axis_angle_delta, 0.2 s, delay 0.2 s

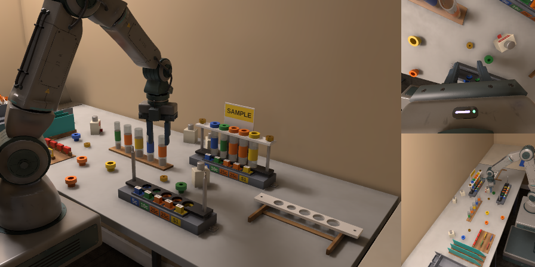R 484 -32 150, 0 0 -100, 42 -91 0, 42. Base. Camera -361 -819 582, 76 56 -33, 60 -80 2

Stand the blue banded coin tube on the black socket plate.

position: 7.1 9.7 0.5; rotation: 0.02 0.01 1.00 17.8
base: 0.0 0.0 0.0
